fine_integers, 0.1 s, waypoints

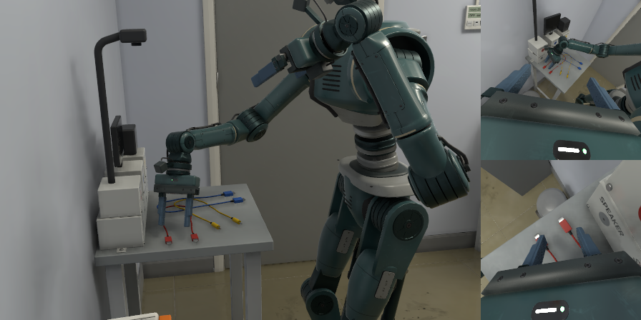R 536 31 48, 15 40 -90, 93 -36 0, 59. L 316 280 447, 45 -74 -50, -84 -54 3, 110. Base. Camera 554 1237 576, -15 -94 -29, -99 17 -2
53624,3112,4788,-23499,-16026,-5224,5874,31555,28001,44688,20757,-11114,11767,11000,0,0,0

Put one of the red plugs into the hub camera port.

53716,3256,4334,-23517,-16017,-5271,5874,31539,28006,44659,20749,-11111,11767,11000,56,69,-2
